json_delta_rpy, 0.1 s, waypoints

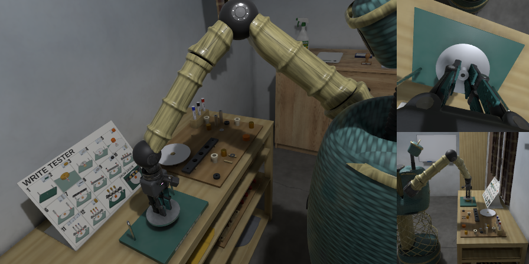R 651 136 86, 0 0 -100, -1 100 0, 19. Base. Camera 105 595 794, 51 -68 -53, -84 -52 -13

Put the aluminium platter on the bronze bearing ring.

{"arm": {"position": {"x": -0.3, "y": 0.5, "z": -9.5}, "rotation": {"roll": -0.2, "pitch": 0.2, "yaw": -0.5}, "grip": 0.00}, "base": {"forward": 0.1, "left": 0.0, "turn_left": -0.1}}
